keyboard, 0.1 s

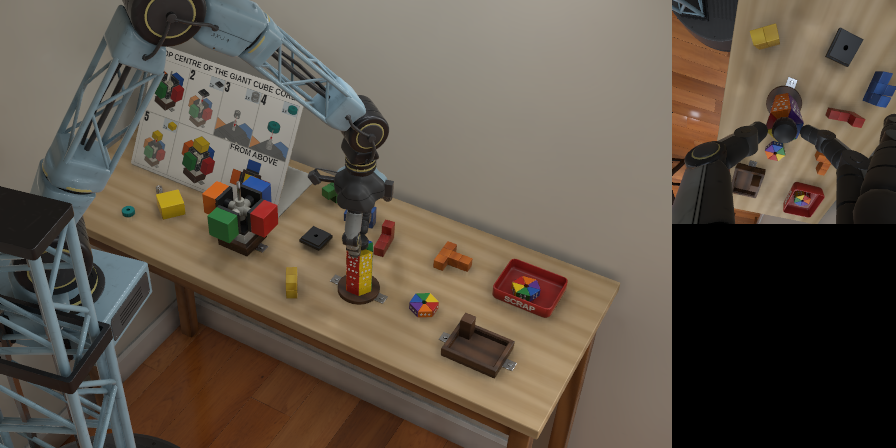R 49 1323 1488, 0 100 0, 26 0 96, 44, tips 0 -35 176, 30 125 157, 0 33 178, -30 125 157. Camera 1475, 0 66 76, 100 0 0

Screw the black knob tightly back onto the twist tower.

> d1 q10 x1
